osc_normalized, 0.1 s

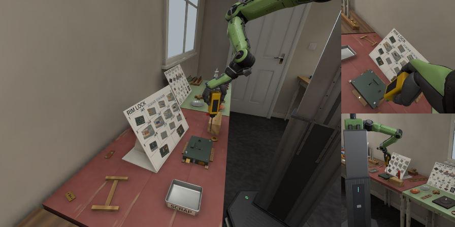R 227 -414 258, -4 3 -100, 60 -80 -5, 36, tips 9 21 124, 22 70 125, 4 73 126, -13 67 122. Base. Camera 885 -86 550, -65 -60 -45, -69 72 3

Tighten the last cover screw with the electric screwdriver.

[0.031, -0.081, 0.005, -0.022, -0.015, -0.017, 0.56, 0.000, 0.000, 0.000, 0.000, 0.000, 0.000, 0.000, 0.000, 0.000, 0.000, 0.000, 0.000, 0.000, 0.000, 0.000]
